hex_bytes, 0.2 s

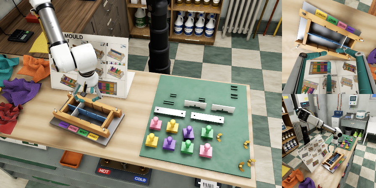R -279 797 659, -18 97 17, -81 -24 53, 43, tips 0 -15 200, 30 18 200, -29 17 200. Base. Camera 914, -5 76 64, 100 6 0

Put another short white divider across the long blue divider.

6695F77958347C89A4C14800800800800800800800800800800800800
